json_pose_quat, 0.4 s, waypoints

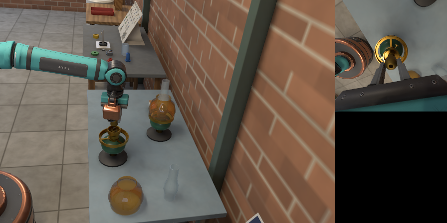R 699 0 221, 0 0 -100, 98 -17 0, 32. Camera 640 -1145 1001, 21 82 -53, 98 -17 12
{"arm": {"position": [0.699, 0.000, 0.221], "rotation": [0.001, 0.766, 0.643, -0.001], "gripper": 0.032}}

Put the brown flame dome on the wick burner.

{"arm": {"position": [0.700, -0.001, 0.191], "gripper": 0.000}}
